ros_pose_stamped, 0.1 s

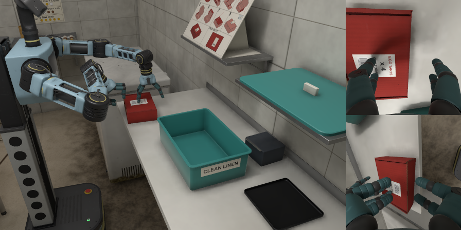R 403 -72 967, 55 2 -83, -83 4 -55, 41, tips 19 -29 113, 19 29 113, -19 28 113, -19 -28 113. L 565 -2 936, 7 0 -100, 100 -2 7, 112, tips 19 66 131, 19 -64 131, -19 -64 132, -19 66 131. Base. Camera 332 -1401 1602, 22 85 -48, 97 -26 -1
right_pose: {position: {x: 0.4034, y: -0.0720, z: 0.9670}, orientation: {x: -0.665, y: 0.689, z: -0.195, w: 0.214}}
right_gripper: {position: 0.0411}
right_thumb: {thumb_x: 0.0186, thumb_y: -0.0286, thumb_z: 0.1130}
right_index: {index_x: 0.0186, index_y: 0.0286, index_z: 0.1129}
right_middle: {middle_x: -0.0186, middle_y: 0.0283, middle_z: 0.1126}
right_ring: {ring_x: -0.0186, ring_y: -0.0282, ring_z: 0.1127}
left_pose: {position: {x: 0.5650, y: -0.0021, z: 0.9358}, orientation: {x: 0.715, y: 0.698, z: 0.025, w: 0.027}}
left_gripper: {position: 0.1117}
left_thumb: {thumb_x: 0.0186, thumb_y: 0.0660, thumb_z: 0.1309}
left_index: {index_x: 0.0186, index_y: -0.0640, index_z: 0.1314}
left_middle: {middle_x: -0.0186, middle_y: -0.0642, middle_z: 0.1316}
left_ring: {ring_x: -0.0186, ring_y: 0.0662, ring_z: 0.1307}
base: {forward: 0.0000, left: 0.0000, turn_left: 0.000}

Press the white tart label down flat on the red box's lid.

right_pose: {position: {x: 0.3958, y: -0.1425, z: 0.9855}, orientation: {x: -0.673, y: 0.706, z: -0.120, w: 0.184}}
right_gripper: {position: 0.0410}
right_thumb: {thumb_x: 0.0186, thumb_y: -0.0288, thumb_z: 0.1131}
right_index: {index_x: 0.0186, index_y: 0.0290, index_z: 0.1130}
right_middle: {middle_x: -0.0186, middle_y: 0.0288, middle_z: 0.1130}
right_ring: {ring_x: -0.0186, ring_y: -0.0285, ring_z: 0.1128}
left_pose: {position: {x: 0.5648, y: -0.0031, z: 0.9248}, orientation: {x: 0.715, y: 0.698, z: 0.024, w: 0.026}}
left_index: {index_x: 0.0186, index_y: -0.0663, index_z: 0.1306}
left_middle: {middle_x: -0.0186, middle_y: -0.0652, middle_z: 0.1311}
left_ring: {ring_x: -0.0186, ring_y: 0.0661, ring_z: 0.1308}
base: {forward: 0.0000, left: -0.0001, turn_left: 0.000}
